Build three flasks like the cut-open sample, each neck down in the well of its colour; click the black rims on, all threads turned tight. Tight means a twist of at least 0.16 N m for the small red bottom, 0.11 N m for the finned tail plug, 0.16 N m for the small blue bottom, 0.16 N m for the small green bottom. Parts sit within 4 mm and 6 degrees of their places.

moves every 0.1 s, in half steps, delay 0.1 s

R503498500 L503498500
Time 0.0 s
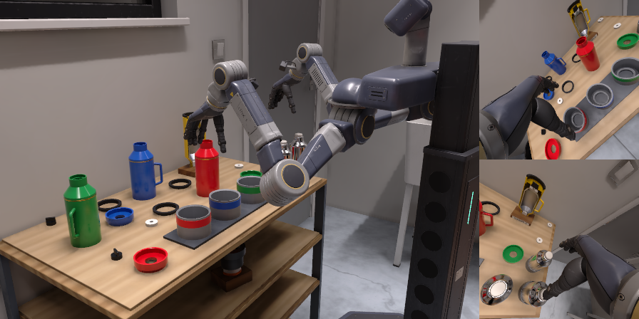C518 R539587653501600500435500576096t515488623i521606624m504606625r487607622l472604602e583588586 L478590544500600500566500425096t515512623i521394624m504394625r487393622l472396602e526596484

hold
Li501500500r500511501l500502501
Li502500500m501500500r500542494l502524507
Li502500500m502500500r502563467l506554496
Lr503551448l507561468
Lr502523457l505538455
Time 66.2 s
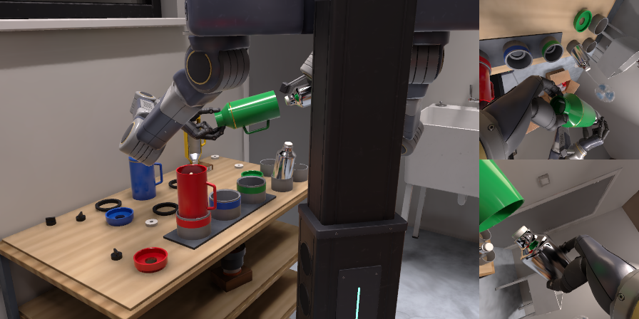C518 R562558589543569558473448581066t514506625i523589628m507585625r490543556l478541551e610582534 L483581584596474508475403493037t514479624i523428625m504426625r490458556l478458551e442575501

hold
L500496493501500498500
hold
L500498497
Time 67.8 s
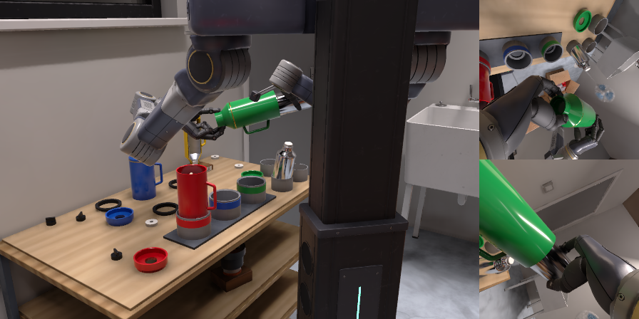C518 R540565586542571557478447582066t515506625i523589628m506585626r490543556l478541551e592585534 L483581584596474508475404493037t514479624i523428625m504426625r490458556l478458551e443576501

R466508496
R476506495
R488502496
hold
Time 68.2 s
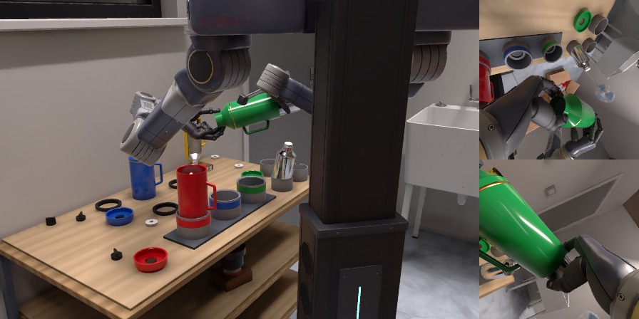C518 R534567586542571557478447582066t515506625i523590628m506585626r490543556l478541551e585585533 L483581584596474509475403493037t513479624i523428625m504426625r490458556l478458551e443576501

hold
Rt505547488i500490500m499477495
Rt502522498i500495500m500489498
Rt499500500i500501500m501500500
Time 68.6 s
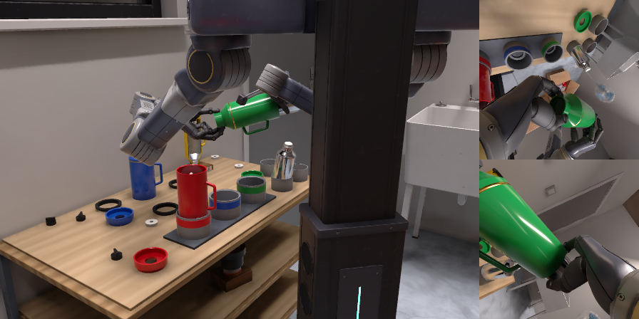C518 R533567586542571557478447582067t516506625i523590628m506585626r490543556l478541551e584585533 L482581584596474509475403493037t513479624i523428625m504426625r490458556l478458551e443575501

Rt499499500i500502500m501502500
Rt499499500m500504500
Rt500498500m500504500
Rt500489499i501507499m500510500r500499502l500499502
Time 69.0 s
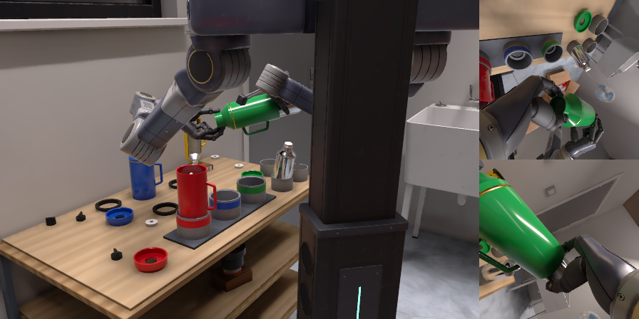C518 R533567586542571557478447582071t515503625i522590628m507587626r490543556l478541551e584585533 L483581584596474509475403493037t513480624i523428625m504426625r490458556l478458551e443575501

Rt500482497i502513497m500517500r500499504l501498505
Rt500486498i502515496m500515500r500497505l500499504
Ri501509497m500509499r500498506
Rt500499500i500503499r500500504l500500502
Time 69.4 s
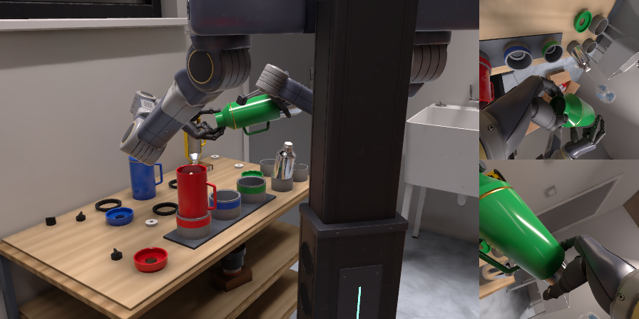C518 R533567585542571557478447582096t515486622i524604625m507605626r490541561l478540555e584585533 L483581584596475508476403493037t513480624i523428625m504426625r490458556l478458551e442575501

Rt500501501r500501503
Rr500500502
R504498498r500500502l500500502
hold
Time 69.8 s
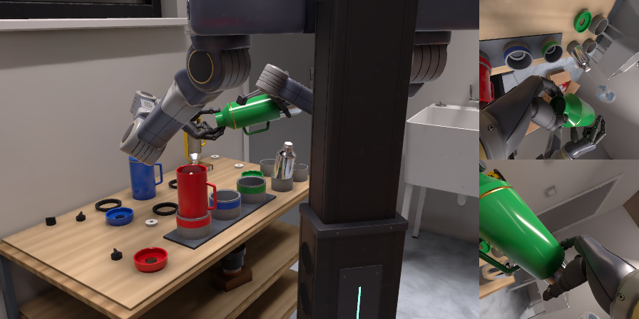C518 R533567585542571557478447582096t515487623i524605625m507606625r490541564l478540557e584585534 L483581584596475508476403493037t513480624i523428625m504426625r490458556l478458551e442575501

Rr500500501
Rl501500501
Rl501500501
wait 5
R505500496
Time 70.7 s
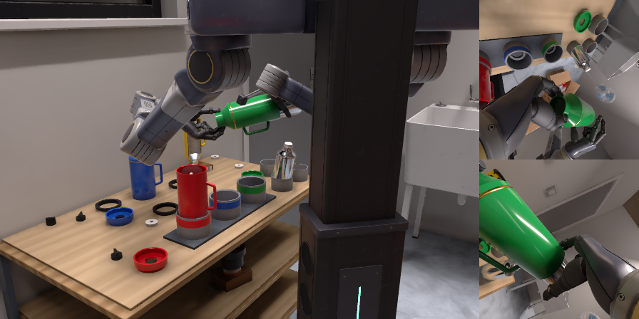C518 R533567585542571557478447582096t515487623i524605624m507606625r490540566l479540559e585585534 L483581584596475508476403493037t513480624i523428625m504426625r490458556l478458551e442575501

hold
hold
R496500502490506500500
R489500505482510502500e460486508
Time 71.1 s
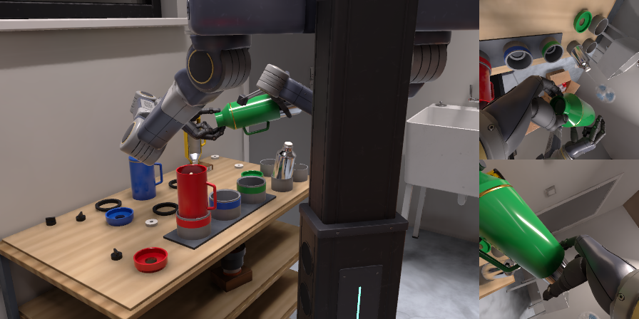C518 R533568585542571556478448582096t515487623i524605624m507607625r490540566l479540559e585585533 L483581584596475508476403493037t513480624i523428625m504426625r490458556l478458551e442575501

R479502502483508503500e453492496
R471506499489506502500e454496489
R455508495e450494487
R437512492
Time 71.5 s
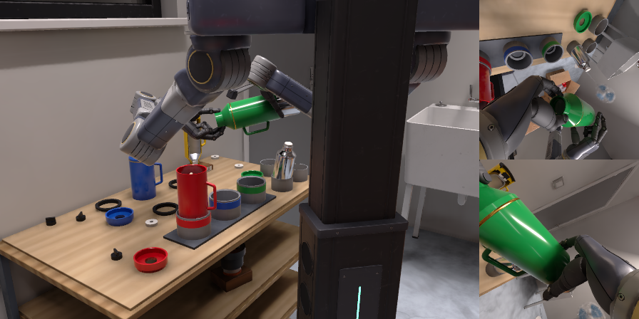C518 R528569586544577546484457589096t515487623i524605624m507607625r490540566l479540559e575583533 L483581585596475508476403493037t513480624i523428625m504426625r490458556l478458551e442575501

R435514491
R446510493
R471506496
hold
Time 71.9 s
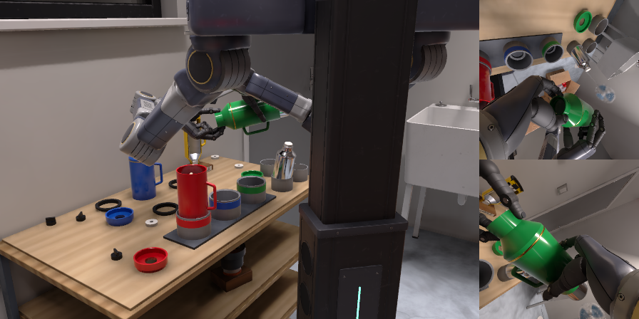C518 R514572585544577545484457589096t515487623i524605624m507607625r490540566l479540559e565579532 L483581584596475508476403493037t513480624i523428625m504426625r490458556l478458551e442576501

hold
Lt506453478m502527489
Rt500504501i500496501m500495500
Rt500505501i500495501 Lm500526490
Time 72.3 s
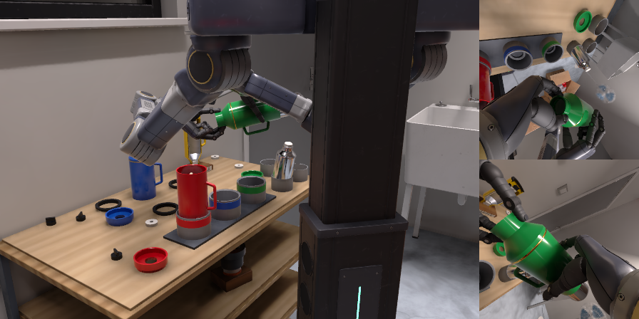C518 R514572585544577546484457589096t515487623i524605625m507606625r490540566l479540559e565579532 L483581584596475508476403493038t513480624i523428625m507426625r490458556l478458551e442576501

Rt500504501i500494500m500494500 Lt507452478m498525491
R502498497t500507501i500495500m500494500
Rt500507500i500496500m500494500
Rt500506500i500495500m500494500
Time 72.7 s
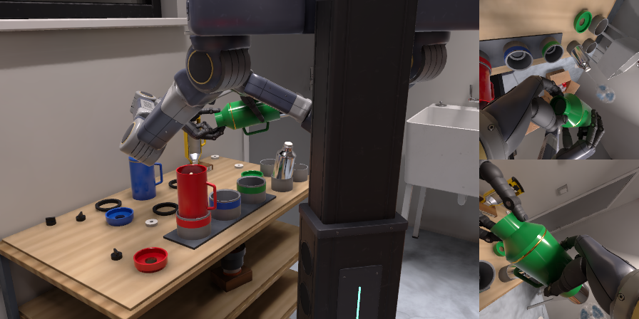C518 R514572585544577546484457589091t515493624i524598625m507599625r490540566l479540559e565579532 L483581584596475508476403493038t512480624i524429625m508426625r490458556l478458551e442576501

Rt500504500i500498500m500494500 Lt509452478
Rt500500501i500501500m500495500
Rt500510501i500496500m500497500
Rt501524501i499489501m500491500r500500497l500500498
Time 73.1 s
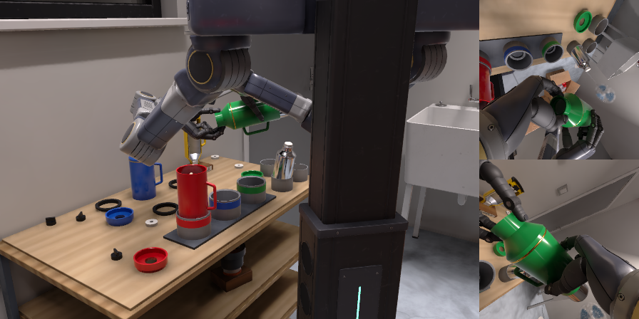C518 R514572585544577546484457589084t515496624i524596625m506594625r490540566l479540559e565579532 L483581584596475508476403493038t513480624i524429625m508426625r490458556l478458551e442576501

Rt501537498i499483501m500485499
Rt502539497i499481501m500482499r500500497l501500497 Lt510452478i496526491
Rr500500497
Rt502537497r500500497l501501498
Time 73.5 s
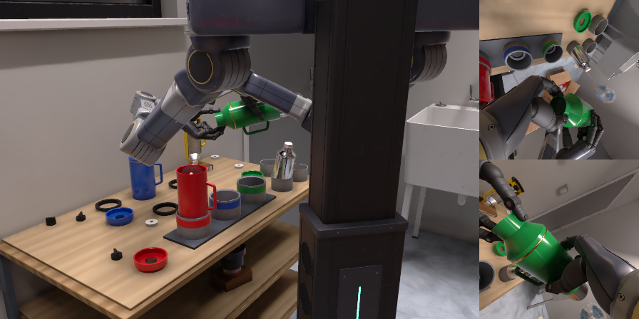C518 R514572585544577545484457589079t515500625i524595625m507594625r490540563l479540556e564579532 L483581584596475508476403493038t513480624i523429625m508426625r490458556l478458551e442576501

Rm499482498r500500497l500500498
Rr500500497l500500498
hold
Rt503537496r500501497l500501498
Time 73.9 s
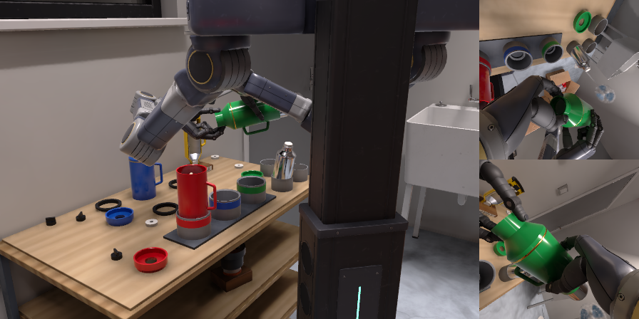C518 R514572585544578545484457589079t514500625i524595625m506594625r490540559l479540554e564579532 L483581584596475508476403492038t513480624i523429625m508426625r490458556l478458551e442576500

Lt511451478
Lt508461486i498520495m498519494
Rt503537497r499501499l500501499 Lt503486498i499507499m499507499
Lt500501500i500499500m500499500
Lt500502500i499498500m501498500
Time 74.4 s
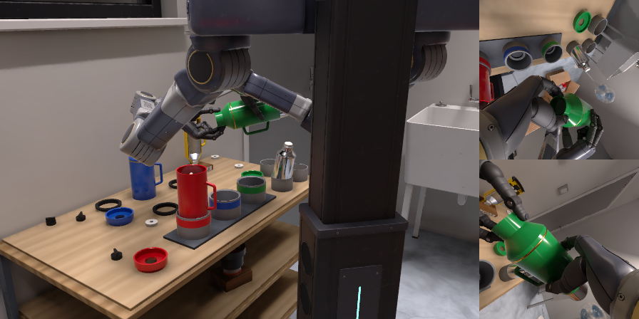C518 R514572585544578545484457589079t515500625i524595625m506594625r490542557l478541552e564579532 L483581585596475509475403492039t513482625i523429625m507426625r490458556l478458551e442576500

Rr500501499 Lt500502499i499496500m501496500
Lt500503499i500496500m501496500
Lt501511499i501488500m500489500r500501502l501502502
Lt502516499i501485500m499486500r500502506l501503503
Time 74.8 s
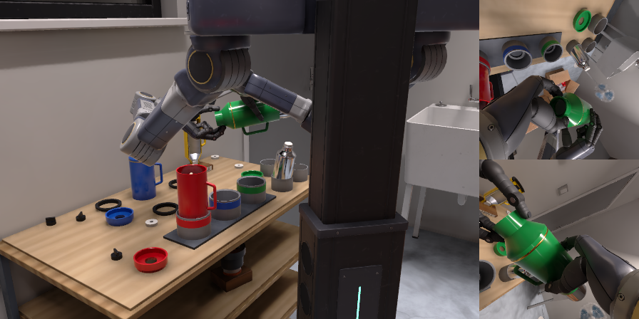C518 R514572585544577545484457589079t516500625i524594625m506594625r490542556l478542551e565579532 L483581584596474508474404493048t513486624i522424625m508421625r490458556l478458551e443576501

Lt502510500i501490500m498491500r500500505l500502505
Lt501502501m499498500r500500503
Lr500500502l501500503
Rt500537496 Lt500497500m500501500r500500502l501500502
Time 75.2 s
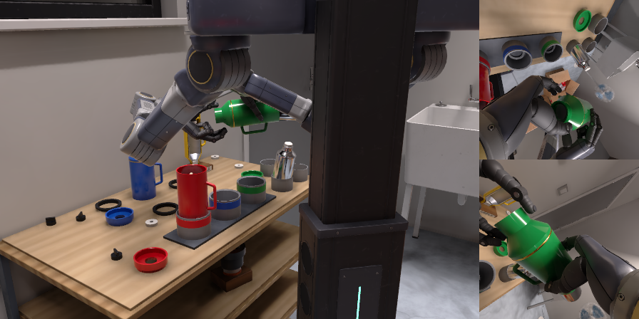C518 R514572585544577546484457589079t517500625i524594625m506593625r490542556l478542551e565579532 L483581584596474508474404493071t515497624i524412625m507411625r490459562l478461556e443576501

L497500498t500498500r500500502
L469508495r500500502l500500502
L441514493500500503500r500500502
Rt499537497 L432512499502502511500
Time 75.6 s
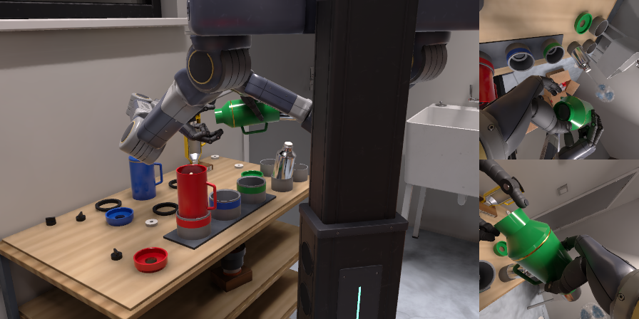C518 R514572585544577546484457589079t517500624i524595625m506593625r490542556l478542551e565579532 L478583584596474508475404493068t515495624i524412625m507411625r490459564l478461559e442575501

R501496498501498498500 L437508509505506521500r500501501
R502498497501490491500 L444508517506510529500
R505498496502482484500 L449506520507510535500r500501501
R505500496503476478500 L453502521508510537500
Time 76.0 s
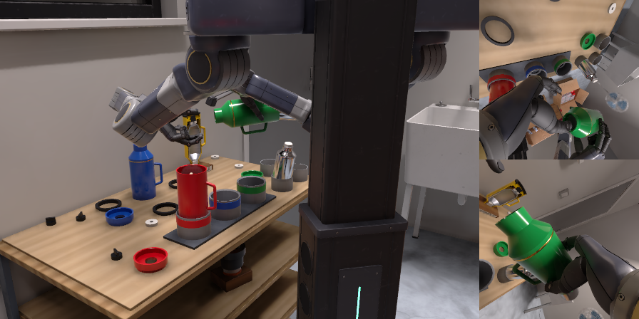C518 R513572585545575548477457588079t516500625i524594625m506593625r490542556l478542551e565580532 L463586587600491502491401490068t515495624i524412625m507411625r490460566l478461559e438565507

R503498495505472476500 L458500522508510537500
R502500494507472476500 L459500520507510535500
R501500496509474474500t498537496m501483498 L462500519507512535500
R501502496511474474500 L464502519509512536500
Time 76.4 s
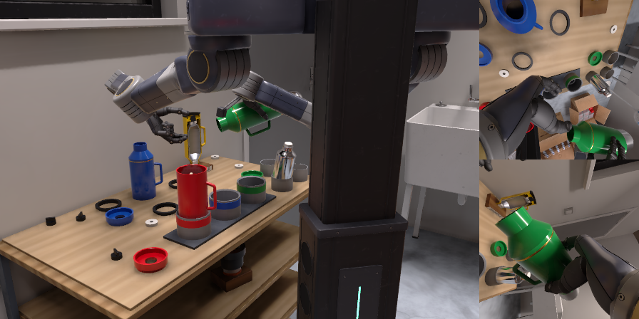C518 R514572585547564561452460579079t516500625i524594625m506593625r490542556l478542551e572583532 L453588592598518494517403484068t515495624i524412625m507411625r490460566l478461559e437552516

R502502497513474475500 L466502517509510536500
R503504495513476475500 L467500516509510536500
R503504495513478475500 L468500517510512534500
R502504497516478474500 L468502517510512534500
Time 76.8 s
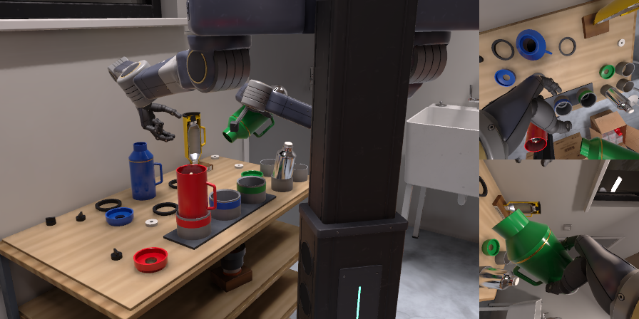C518 R513573585545549575431466564079t514500624i525594626m507593625r490542556l478542551e579586531 L444589596589544488540412475068t515495624i524412625m507411625r490460566l478461559e439543521

R502504497517478476500t502537497e541508497 L470502515510510534500
R504504498519478477500 L472502515510510534500
R504508498519480477500 L472502515510510534500
R504508498522482476500t503537497m499483498 L472502515510512534500e497486500
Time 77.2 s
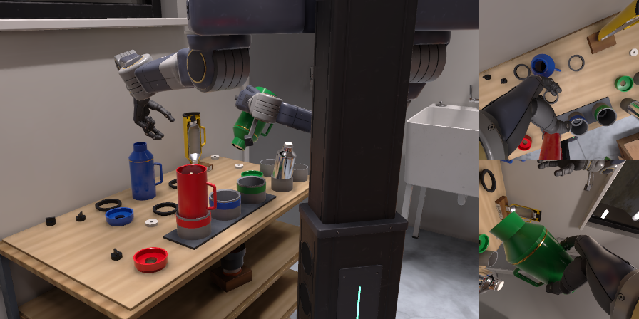C518 R513574585539529587416473547079t513500624i525594626m508593625r490542556l478542551e588588529 L436591600573566485558427464068t515495624i524412625m507411625r490460566l478461559e440539523

R504508498523482477500 L471502514510512534500
R503508500523482477500 L469502512510510534500
R503508500523484477500 L472504512511510533500
R504510501525486479500e539494501 L472506512513512534500
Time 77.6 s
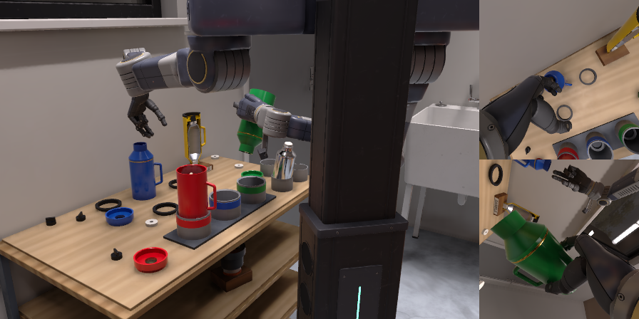C518 R513575586531510595407482532079t515500624i525594626m507593625r490542556l478542551e597591526 L429593604555582485570445455068t515495624i524412625m507411625r490460566l478461559e438538522

R503512502527486480500 L472506512513512534500
R505512503528486478500 L472506512511510533500
R505512503528488478500t502538497 L472508512513510534500
R504512505528490481500 L472510512513510534500
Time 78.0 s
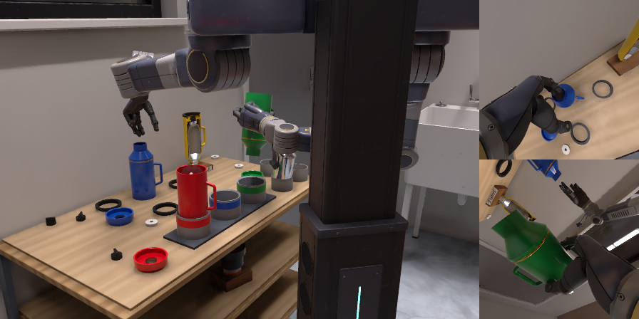C518 R513577586520485597402493519079t515500624i525594626m507593625r490542556l478542551e606590526 L421595607531594489576468444068t515495624i524412625m507411625r490460566l478461559e435539519

R502510504530492482500 L473512510511510533500
R502512504531492480500 L478514507511508530500
R502512504528492481500 L488514504510506524500
R505506503518496488500 L494508501506504512500
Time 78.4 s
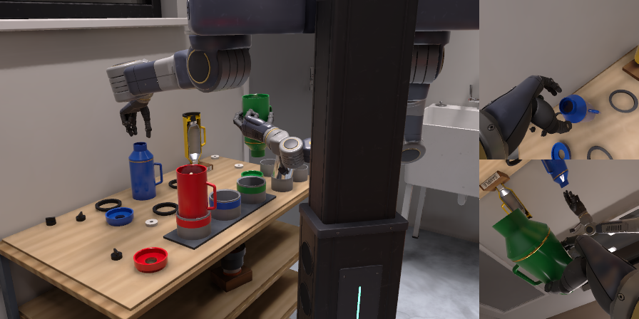C518 R512579588507459591401507511079t516500624i524594626m507593625r490542556l478542551e611586530 L413599611504600497577495436068t515495624i524412625m507411625r490460566l478461559e433541515

L500500497502502504500
L502498497
R501496498
hold
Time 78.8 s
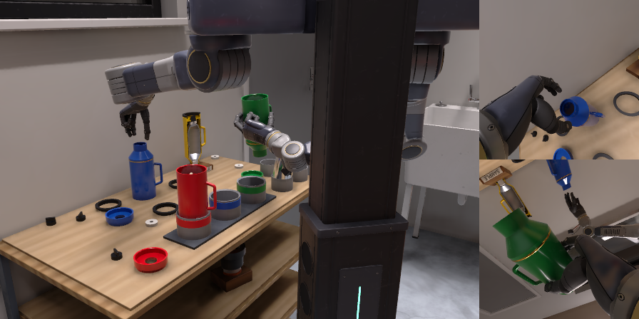C518 R512580588504454589401510510079t516500624i524594626m507593625r490542556l478542551e612584531 L412599611501600499576499435068t515495624i524412625m507411625r490460566l478461559e432542514

L504496498
R503502500508500496500
R503506502521498488500
R503510507529496484500
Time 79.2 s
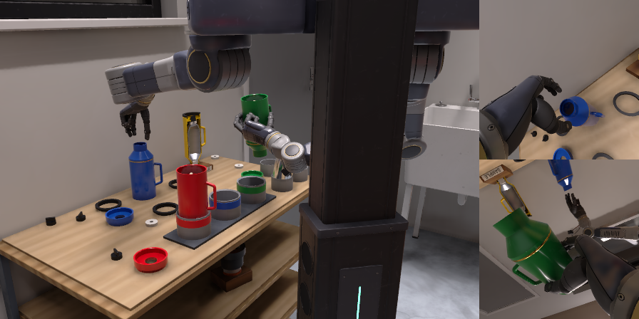C518 R512580588503450587401512510079t516500624i524594626m507593625r490542556l478542551e612584532 L412599611501600499576499435068t515495624i524412625m507411625r490460566l478461559e432542514

R504512508533496482500
R503512507534496483500
R501512508534498483500
R501512508533498482500
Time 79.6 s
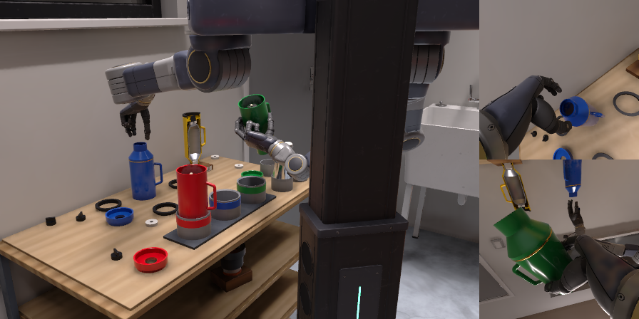C518 R512583589492430571403523512079t516500624i524594625m507593625r490542556l478542551e611580536 L412599611501600499576499435068t515495624i524412625m507411625r490460566l478461559e432542514

R501512508533498482500t499537497
R503512507533500482500
R504510508533502482500
R503510510533502482500
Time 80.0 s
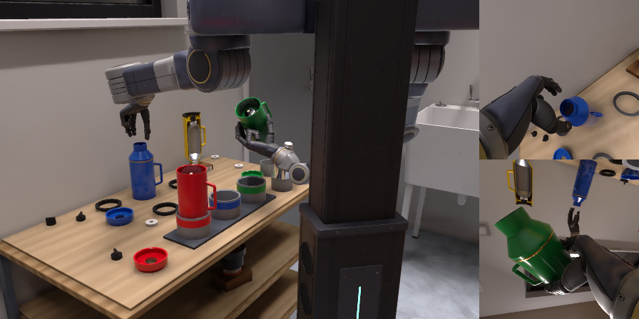C518 R511586591480417552407533518079t516500624i524594625m507593625r490542556l478542551e609577540 L412599611501600499576499435068t515495624i524412625m507411625r490460566l478461559e432542514

R501510508533500482500
R501510508532500483500
R503510510532502483500
R503508507526502487500
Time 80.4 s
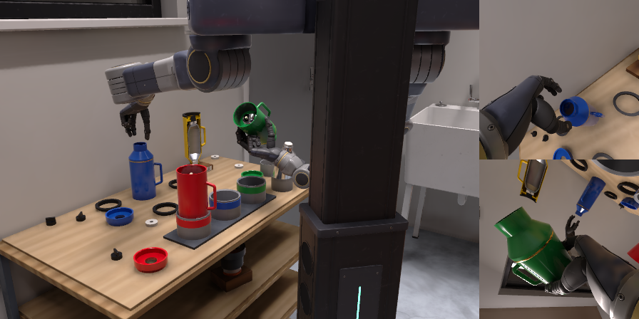C518 R511589592469410530413540528079t515500624i524594625m507593625r490542556l478542551e605575543 L412599611501600499576499435068t515495624i524412625m507411625r490460566l478461559e432542514

R502504504516502492500
R500504500500500500500
R500506500484500508500
R498508499472502515500
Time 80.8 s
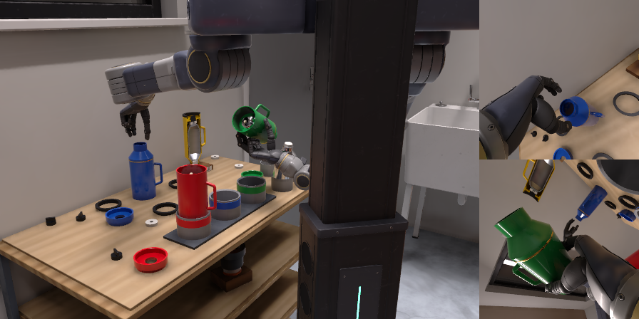C518 R510590593465409523415541532079t515500624i524594625m507593625r490542556l478542551e602574544 L412599611501600499576499435068t515495624i524412625m507411625r490460566l478461559e432542514

R497508498467502518500
R497508498467500518500
R497508498469500520500
R498506499469500520500
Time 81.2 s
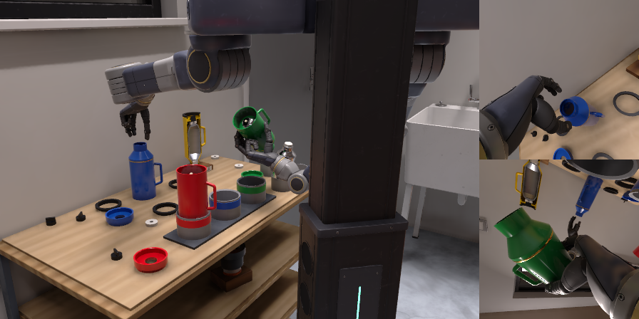C518 R510593594478414547409535522079t515500624i524594625m507593625r490542556l478542551e601578541 L412599611501600499576499435068t515495624i524412625m507411625r490460566l478461559e432542514

R498506499468500517500
R498506499468500517500
R500506497467498518500
R500506497469498520500
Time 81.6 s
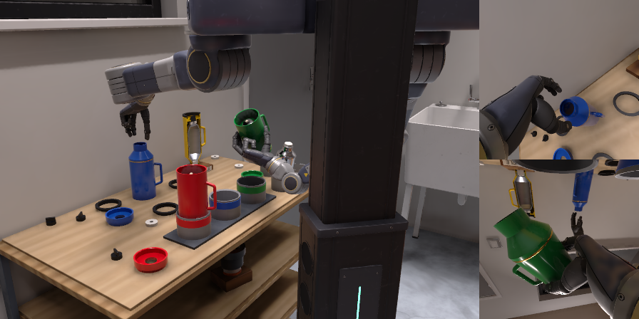C518 R509595595488424564405528515079t515500624i524594625m507593625r490542556l478542551e601581538 L412599611501600499576499435068t515495624i524412625m507411625r490460566l478461559e432542514

R501504498470498518500
R500502497468496517500
R500502497467494518500
R501502498467494518500t502537497i498481501m499483499
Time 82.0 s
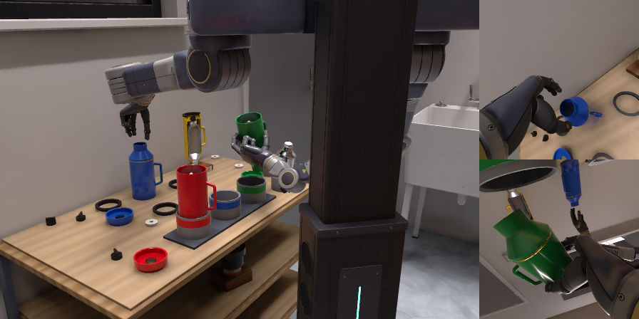C518 R509598596497444583401515507079t515500624i524594626m507593625r490542556l478542551e602583536 L412599611501600499576499435068t515495624i524412625m507411625r490460566l478461559e432542514

R502502497468492517500
R502502497471492514500
R502502497475492511500
R504500498483496510500
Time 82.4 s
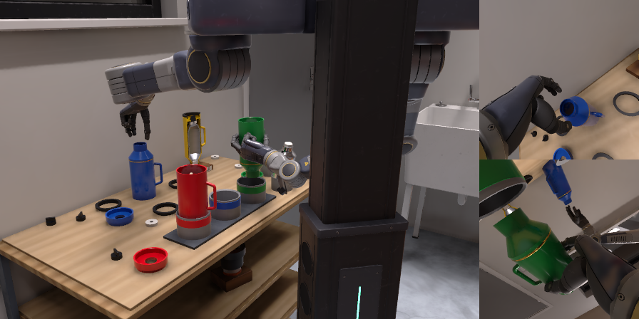C518 R509600596498466594400504499079t516500624i524594626m506593625r490542556l478542551e606583534 L412599611501600499576499435068t515495624i524412625m507411625r490460566l478461559e432542514

R504498498492498504500
R501496498
hold
Rt499537496i498481500
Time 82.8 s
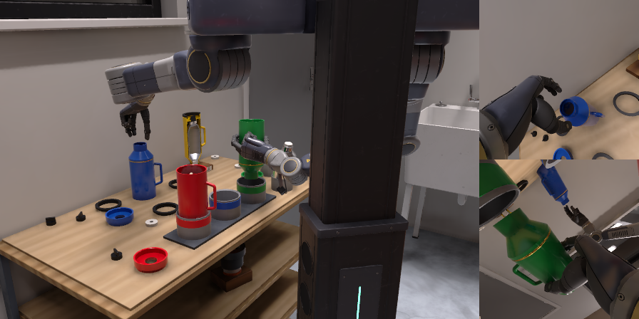C518 R509600596497471596400500497079t517500624i524594626m506593625r490542556l478542551e608583534 L412599611501600499576499435068t515495624i524412625m507411625r490460566l478461559e432542514

hold
hold
L503496495
hold
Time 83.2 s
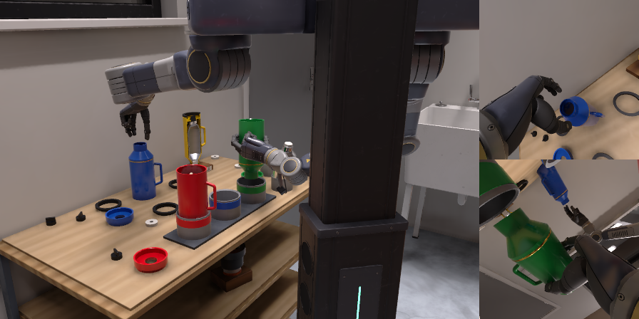C518 R509600596497471596400501497079t516500624i524594626m506593625r490542556l478542551e608583534 L412599611501600499576499435068t515495624i524412625m507411625r490460566l478461559e432542514

hold
hold
R504516498511500498500
R505534496520500497500
R502542494516500499500
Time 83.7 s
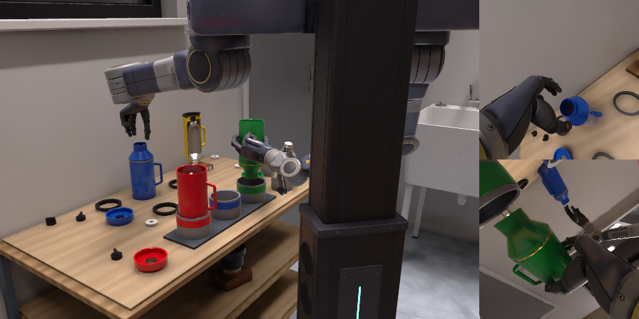C518 R509602596497468595400501497079t516500624i524594626m506593625r490542556l478542551e607583534 L413599611501600499576499435068t515495624i524412625m507411625r490460566l478461559e432542514

R501542496507500500500t499537497m501483498
R502544497503500500500
R504542498
R504532498
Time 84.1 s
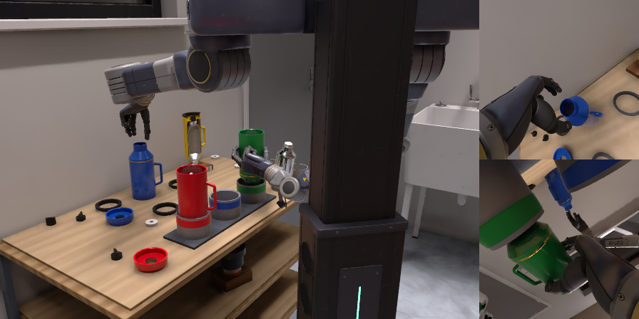C518 R509612595496461592400502497079t515500624i524594626m507593625r490542556l478542551e600585534 L412599611501600499576499435068t515495624i524412625m507411625r490460566l478461559e432542514

R503522500
R503518500
R503520500
R507522500
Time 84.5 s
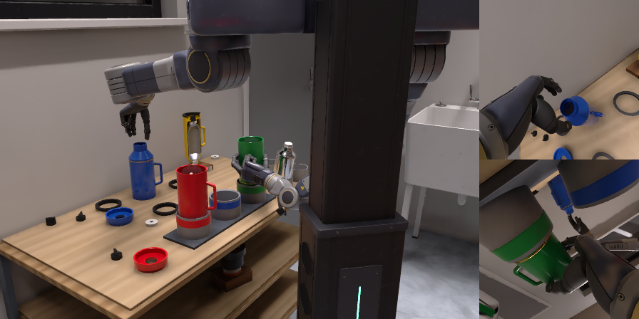C518 R508617595496460592400502497079t513500624i523595625m507594625r490542556l478542551e596586533 L412599611501600499576499435068t515495624i524412625m507411625r490460566l478461559e432542514

R509522501
hold
hold
hold
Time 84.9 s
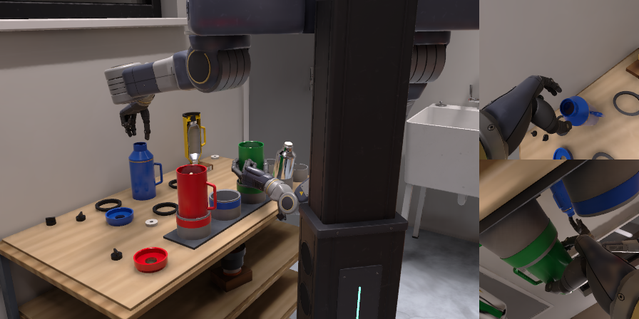C518 R509621595497461592400502497079t515501624i523595625m507594625r490542556l478542551e593587532 L413599611501600499576499435068t515495624i524412625m507411625r490460566l478461559e432542514

R504498498
Rt500527499i499485501m500486499
Rt500509501i500495501m500495500
Rt500499500i500501500m500501500
Rt499498500i500502500m500502500
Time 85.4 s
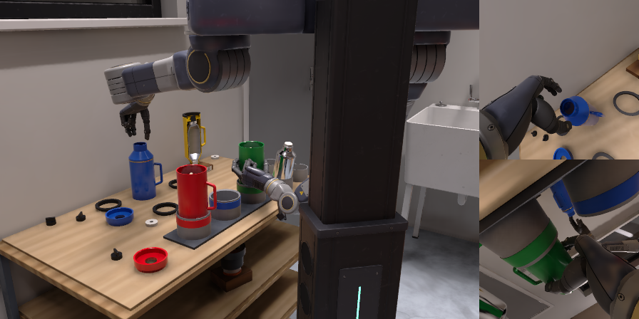C518 R509621595497461592400502497081t516499624i524596625m507594625r490542556l478542551e593587532 L412599611501600499576499435068t515495624i524412625m507411625r490460566l478461559e432542514

Rt499497500i500503500m500503500
Rt499496500i500504500m500504500
Rt500490498i500508499m500511500r500500503l501498502
Rm500509500r500499504l500499503
Rt500494499r500498507l500498506
